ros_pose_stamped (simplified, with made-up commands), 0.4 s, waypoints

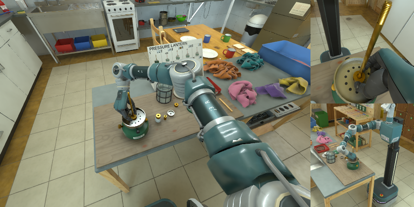R 509 -47 120, -29 -30 -91, -70 71 -1, 12, tips 15 28 124, 15 65 124, 6 45 63, -10 43 56, -22 42 51. Base. Head -20 48. Camera 130 -28 620, 63 -23 -74, -34 -94 0
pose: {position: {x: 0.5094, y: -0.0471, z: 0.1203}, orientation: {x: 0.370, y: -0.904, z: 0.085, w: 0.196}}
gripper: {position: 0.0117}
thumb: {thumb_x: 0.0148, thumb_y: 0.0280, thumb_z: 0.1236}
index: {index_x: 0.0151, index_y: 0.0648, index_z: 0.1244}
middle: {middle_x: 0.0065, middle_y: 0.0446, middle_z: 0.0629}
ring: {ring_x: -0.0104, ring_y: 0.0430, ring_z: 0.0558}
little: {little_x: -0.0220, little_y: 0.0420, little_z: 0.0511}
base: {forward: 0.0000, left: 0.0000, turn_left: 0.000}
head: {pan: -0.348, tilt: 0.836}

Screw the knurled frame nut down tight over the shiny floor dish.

pose: {position: {x: 0.5089, y: -0.0502, z: 0.1187}, orientation: {x: 0.144, y: -0.967, z: 0.029, w: 0.209}}
gripper: {position: 0.0000}
thumb: {thumb_x: 0.0183, thumb_y: 0.0386, thumb_z: 0.1211}
index: {index_x: 0.0171, index_y: 0.0551, index_z: 0.1219}
middle: {middle_x: 0.0064, middle_y: 0.0444, middle_z: 0.0636}
ring: {ring_x: -0.0105, ring_y: 0.0432, ring_z: 0.0555}
little: {little_x: -0.0214, little_y: 0.0412, little_z: 0.0513}
base: {forward: -0.0004, left: -0.0002, turn_left: -0.001}
